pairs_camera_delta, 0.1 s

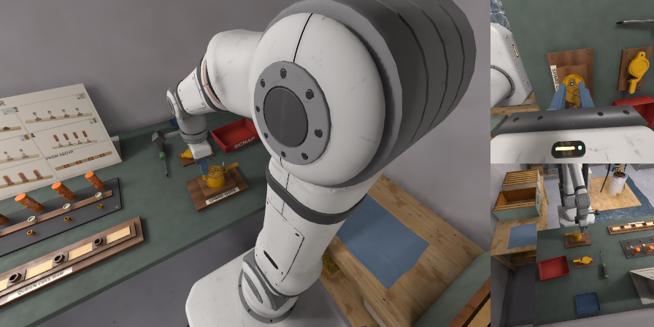R -131 12 589, 0 68 73, -46 -65 61, 24. Camera 562, 0 -68 -73

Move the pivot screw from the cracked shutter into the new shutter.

position x=+0 y=+2 z=+3 rotation rx=+0.1 ry=-0.2 rz=-0.2
